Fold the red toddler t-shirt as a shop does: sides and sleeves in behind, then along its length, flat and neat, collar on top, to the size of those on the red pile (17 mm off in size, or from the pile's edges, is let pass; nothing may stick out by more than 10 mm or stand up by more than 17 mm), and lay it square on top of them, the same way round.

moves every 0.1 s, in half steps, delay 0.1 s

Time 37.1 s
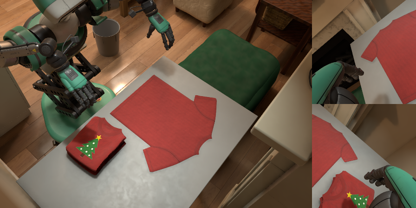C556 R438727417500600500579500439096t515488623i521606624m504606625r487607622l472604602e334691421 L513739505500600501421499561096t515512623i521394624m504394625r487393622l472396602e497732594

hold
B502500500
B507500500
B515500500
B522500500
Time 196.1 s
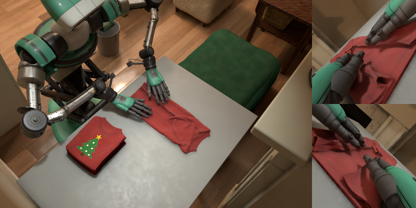C556 R486802444531595491590467472030t556604574i527644597m504653602r483642601l460623585e392747392 L511801471512594469466533588029t555396574i527357597m504347602r483355597l460377585e506745590

R500508500 L500510502
R498508502 L500510500
R498510502 L500510500
R500512500r499503496 L500510500
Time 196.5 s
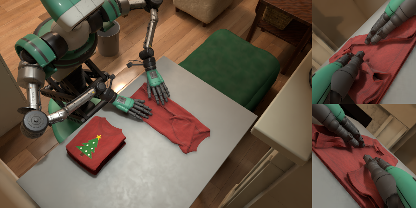C556 R485803444532594491590467472030t556604574i527644597m504654602r483643600l460623585e392748393 L511804471512594469466533588029t555396574i527357597m504347602r483355597l460377585e506745590

R500510500r499503495 L500510500
R500508500r499503495 L500510500
hold
Rm500498502r500502495 Lm500502502
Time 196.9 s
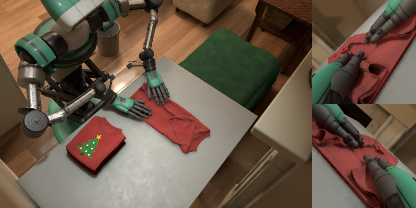C556 R486804444532594490590466472031t556604574i527644596m504655600r482646597l460623585e392748393 L511805471512594469466534588031t555396574i527356596m504345600r483355596l460377585e506746590

Ri500499501m500497503r500502494 Lm500502503
Rr500503493 Li500501501r500501501
Rr500502496 Li500501502m500503504r500501502
Rm501496504r500498503
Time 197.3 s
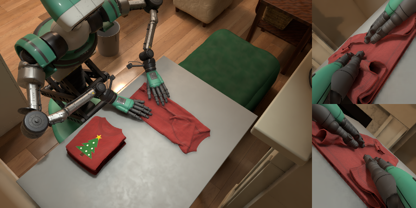C556 R486805444532594490590466472031t556604574i526644596m504655600r482648592l460623585e392748393 L511805471512594468466534588031t555396574i527356596m504345600r483355597l460377585e506746590

R500496500r500498504 L500496500t500499500m500503504
R500486500i501498501m501496505r500498504 L498484500m500503504
R500474500r500498503 L500472500m500503504r499501501
R500464500i500501500 L500464500m500502502
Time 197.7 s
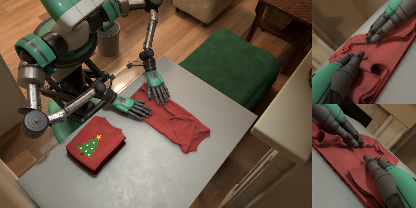C556 R486803444532594491590467472028t556604574i527642597m505652603r482647595l460623585e392747393 L510803471512594469466534588029t556396574i527357598m504347603r483355598l460377585e506745591

R500462500i500501500m499500500 L500464500i500500499m500499498r500500499
R500468500i499500500m500502498 L498470500m500498497
R500478500 L500480500
Ri500499500 L500490500
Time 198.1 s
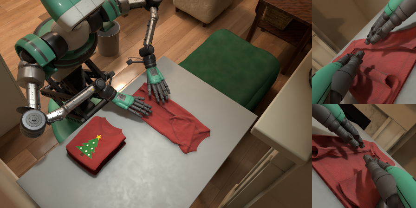C556 R486796444531594491590467472028t556604574i526641600m505652603r482645597l460623585e391745392 L511797471512594469466533588029t555396574i527357597m504347602r482356598l460377585e506743591

Ri500499500
Ri501503496m500500499
hold
B495500500
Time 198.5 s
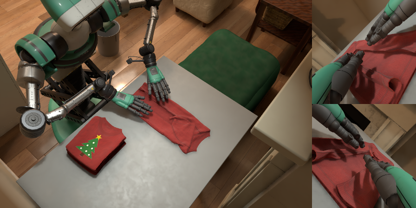C556 R486796444531595491590467472027t556604574i526639602m505653602r482645597l460623585e391745392 L511796471512594469466533588029t555396574i527357597m504347602r482356597l460377585e506743591

Ri500504495 B482500500
B466500499
B457500499
R492492505498500498500 B459500499
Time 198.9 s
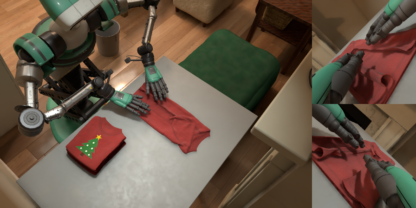C556 R479796449531595491590468472028t556604574i526641601m505653602r482645597l460623585e382745399 L504797476511595470466532588029t555396574i527357597m504347602r482356597l460377585e497743598

Ri500499500 B472500500
R506506495i500503496 L506506495
hold
Ri501505494
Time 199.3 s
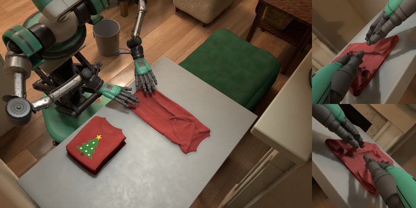C556 R471796455531594490590467472028t556604574i526640601m505653602r482645597l460623585e377745403 L496796482512594469466533588029t555396574i527357597m504347602r482356597l460377585e491743602

hold
Ri500499500
Ri500499500
Ri500503496
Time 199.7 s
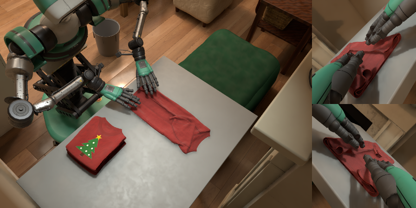C556 R471795455531594490590467472027t556604574i526638603m505653602r482645597l460623585e377745403 L496796482512594469466533588029t555396574i527357597m504347602r482356597l460377585e492743602

hold
hold
hold
R498502504 L501500506
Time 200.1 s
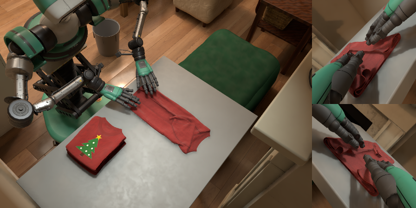C556 R471796455531594490590467472028t556604574i526640601m505653602r482645597l460623585e377745403 L496796482512594469466533588029t555396574i527357597m504347602r482356597l460377585e492743602

R499508506 L503504512
R501512506 L503508512
R501514506 L501510506
R500514504 L498512498
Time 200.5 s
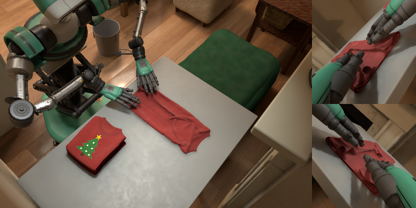C556 R471797456531594490590467472028t556604574i526640601m505653602r482645597l460623585e378746403 L496797484512594469466533588029t555396574i527357597m504347602r482356597l460377585e491742604

R500512502 L495514494
hold
hold
hold
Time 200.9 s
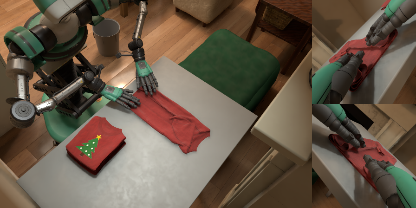C556 R471799456531594490590467472028t556604574i526640601m505653602r482645597l460623585e378747404 L496799483512594469466533588029t555396574i527357597m504347602r482356597l460377585e491744603

hold
R500500500 L500500500
R500504500 L500504500
R500508500 L500508500
R500510500 L500510500
R500510500 L500510500
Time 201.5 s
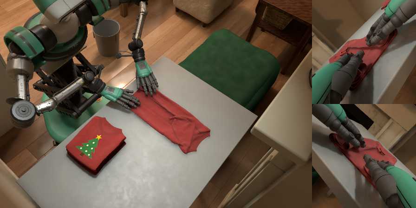C556 R471801456531594490590467472028t556604574i526640601m505653602r482645597l460623585e378748404 L496801483512594469466533588029t555396574i527357597m504347602r482356597l460377585e491744602

R500508500 L498510500
R500508500 L498510500
R500510500 L500508500
R500510500 L500510500
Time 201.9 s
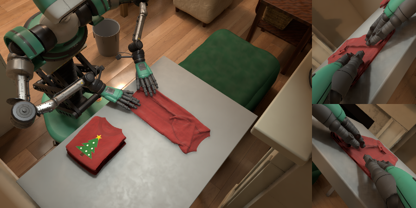C556 R471803456531594490590467472028t556604574i526641601m505653602r482645597l460623585e378749404 L496803483512594469466533588029t555396574i527357597m504346602r482356597l460377585e491745602

R500510500 L500510500
R498510500i500500499 L498510500
R498510500i500500499 L500508500
R500510500i501500498 L500510500
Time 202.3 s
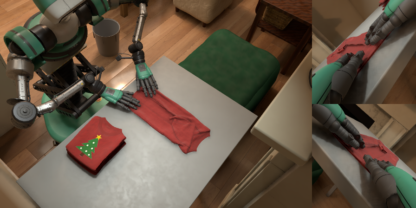C556 R471804456532594490590466472029t556604574i526642599m505654601r482645597l460623585e378750404 L496804483512594469466533588029t555396574i527357597m504346601r482355597l460377585e491746602

R500508500i501500498m499500501
Ri501501497 Lm500502502r500500501
Ri501501496m500499502 Li500500501
Ri502501495 Lm501503503
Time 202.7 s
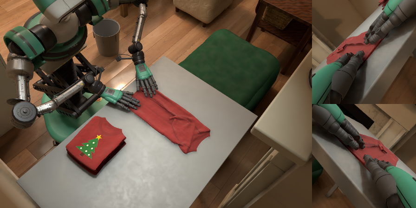C556 R471804456533594490590466472030t556604574i526643598m504655601r482645597l460623585e378750404 L496805483512594468466534588030t555396574i527356596m504345600r482354596l460377585e491746602

Ri502503493m500498503
Ri501502495r501499502 Lm501503504
Ri500500501 Li500501502r500502501
Ri499498504m500496504r501498503
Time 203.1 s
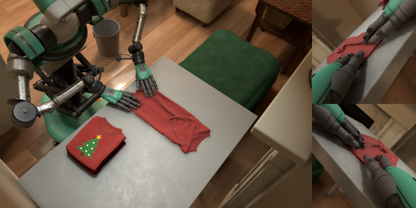C556 R471805456532594490590466472031t556604574i528646591m504655600r482646596l460623585e378750404 L496805483512594468466534588030t555396574i527356596m504346600r482354597l460377585e491746602

Ri499498505 Li500501501m501503504r500501501
Ri499498504 Li500501501
Rr500498502 Lm501504504r500501502
Ri500500501 Li500501500
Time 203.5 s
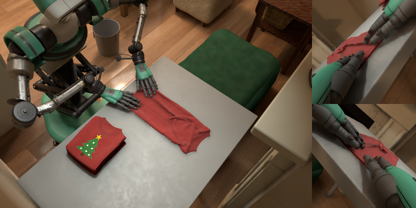C556 R471804456533594490590466473030t556604574i527644596m504654601r483646597l460623585e378750404 L496805483512594468467534588029t555396574i527357598m504346601r482355597l460377585e491746602

R500496500i500500501m501496504r500498502 L500496500
R500482500 L500484500i501501499
R500470500r500498502 L500470500i501501499
R500462500r500499500 L500462500i500501498m500501502r500499499
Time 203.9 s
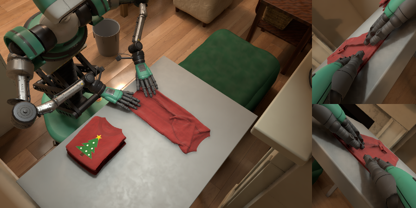C556 R471802456532594490590467472029t556604574i527644597m505651604r483644599l460623585e378749404 L496803483512594469466533588026t555396574i527360601m505349604r482356599l460377585e491745602

R500462500m500502499r500501499 L500460500502498502500i500496495m499498498
R500462498502502502500m499502498r500502498 L500460500502498504500
R502460498506504503500m499502498e504474496 L502460498503494508500
R502460500511506507500 L502458498505492510500m500499499
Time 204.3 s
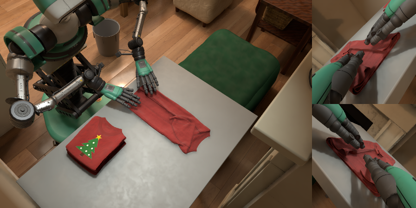C556 R471795456531595491590468471029t556604574i527644597m504652603r482645598l460623585e378745403 L496795483511595470465532588029t555396574i527357597m504348603r482355598l460377585e491742603

R504458498513508509500 L502458496507490513500m500499499
R504460498513510509500 L504458496508490515500
R506460495513510509500 L505458493508488515500
R508460495513510511500 L505458493508488515500
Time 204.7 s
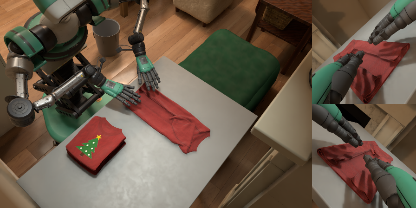C556 R472786456524597499590477462030t556604574i527644597m504653602r483645598l460623585e379741403 L497786482503597476454522586029t555396574i527356597m504347602r482355598l460377585e493740600

R509462493513510511500 L503460494507488513500
R509464493513510509500 L503464492507490513500
R509468493513508507500e506480499 L505468491505490513500
R507472493513508507500e506480501 L507470491505490513500
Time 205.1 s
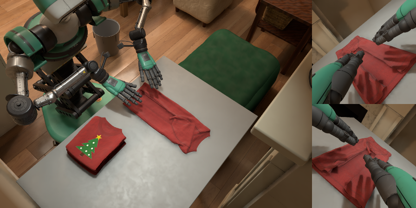C556 R474778455518598507588487454030t556604574i527644597m504653602r483645597l460623585e381737403 L497778481495598481446513583029t555396574i527356597m504347602r482355598l460377585e496738596

R508476495511508507500 L505474491505490512500
R508478495509508507500 L505478491505490510500
R508482495509506507500 L505482493505492510500
R507484493509506505500 L505484493505492510500e508488483
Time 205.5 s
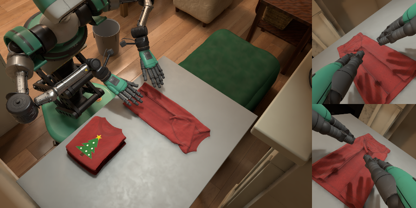C556 R475774454514598512586494449030t556604574i527644597m504653602r483645597l460623585e383734403 L498774480489598484440507580029t555396574i527356597m504347602r482355598l460377585e498737592

R506488495506504503500 L503488494
R502492498504502502500 L502492496502498504500
hold
L500500502500500500500
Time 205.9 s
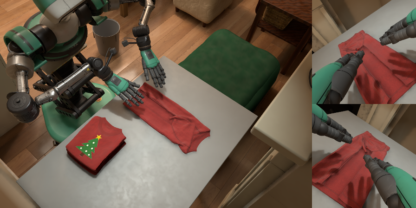C556 R476772453512598516585498447030t556604574i527644597m504653602r483645597l460623585e383734403 L499772479485598486438502578029t555396574i527356597m504347602r482355598l460377585e499736590

hold
hold
Lt504503502i499502503m500501501
Lt520522513i498511511m500508507r501503503
